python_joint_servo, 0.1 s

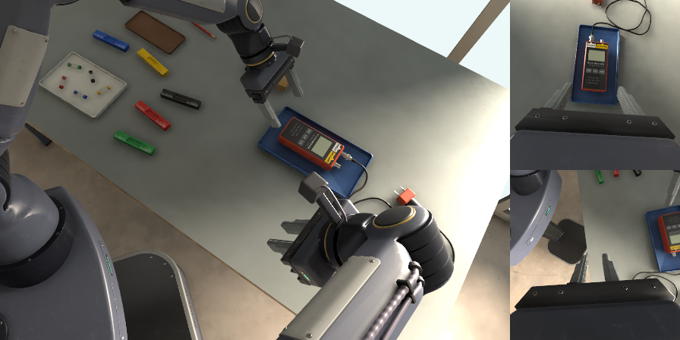R joints -15 43 0 73 9 83 75, 478 -26 1016, -35 39 -85, 84 54 -10, 26. L joints 7 43 -14 81 33 45 87, 608 255 904, 33 -45 -83, -80 -61 1, 84. Torso joints 508. Camera 372 -129 1572, 17 36 -92, 94 -33 4
right.servo_j([-0.259, 0.752, 0.006, 1.276, 0.165, 1.442, 1.308])
right.gripper.move(0.026)
left.servo_j([0.129, 0.746, -0.237, 1.408, 0.571, 0.781, 1.514])
left.gripper.move(0.084)
torso.move(0.508)

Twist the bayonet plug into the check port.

right.servo_j([-0.259, 0.752, 0.006, 1.275, 0.164, 1.442, 1.309])
left.servo_j([0.115, 0.672, -0.264, 1.409, 0.541, 0.855, 1.547])
